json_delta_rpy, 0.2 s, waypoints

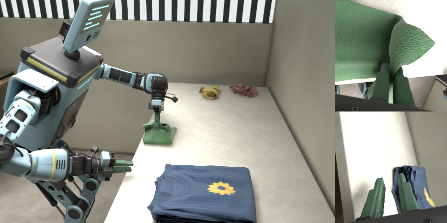R 435 -276 852, 85 46 -26, 30 0 95, 20. L 501 31 891, 2 -46 -89, -1 -89 46, 8. Base. Camera 710 -1223 1540, -11 90 -41, 99 13 0

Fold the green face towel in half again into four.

{"right": {"position": {"x": 0.0, "y": 0.1, "z": 0.0}}, "left": {"position": {"x": -0.9, "y": 22.3, "z": -5.7}, "rotation": {"roll": -7.0, "pitch": 0.5, "yaw": 0.0}, "grip": 0.04}, "base": {"forward": 0.0, "left": 0.2, "turn_left": 0.0}}
